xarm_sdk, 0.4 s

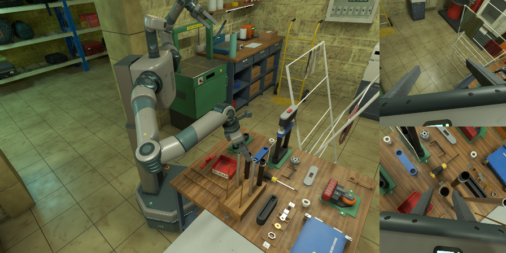R 600 -374 1020, 41 10 -91, 26 -96 1, 53. L 301 528 1427, 74 14 -66, 46 -82 34, 128. Base. Camera 566 -1174 1709, -23 80 -56, 97 23 -7
right.set_servo_cartesian([599.9, -374.1, 1019.7, 179.6, -25.0, 15.4])
right.set_gripper_position(352)
left.set_servo_cartesian([300.9, 527.7, 1426.9, 153.0, -42.0, 48.2])
left.set_gripper_position(850)
base.move(0.0, 0.0, 0.0)

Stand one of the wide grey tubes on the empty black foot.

right.set_servo_cartesian([600.5, -373.8, 1019.1, 179.7, -25.2, 15.3])
right.set_gripper_position(94)
left.set_servo_cartesian([300.9, 527.8, 1426.9, 152.9, -42.0, 48.3])
base.move(-0.1, 0.1, 0.0)
